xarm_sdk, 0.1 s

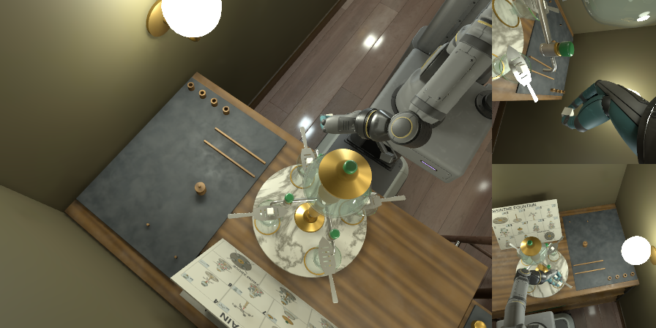R 292 -162 275, -48 -42 -77, 66 -75 -1, 6, tips 13 25 104, 13 49 106, 6 38 54. Base. Camera 729 -79 1044, -27 -21 -94, -61 79 0
arm.set_servo_cartesian([292.5, -161.9, 274.7, -179.5, 39.9, 41.8])
arm.set_gripper_position(63)
arm.move_thumb(12.5, 24.7, 104.5)
arm.move_index(13.2, 48.8, 106.0)
arm.move_middle(5.8, 37.6, 53.9)
base.move(0.0, 0.0, 0.0)

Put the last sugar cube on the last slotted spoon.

arm.set_servo_cartesian([291.6, -89.9, 297.2, -178.9, 40.7, 39.2])
arm.set_gripper_position(0)
arm.move_thumb(14.6, 32.7, 102.5)
arm.move_index(14.4, 41.5, 103.6)
arm.move_middle(5.8, 37.1, 54.5)
base.move(0.1, 0.0, 0.0)
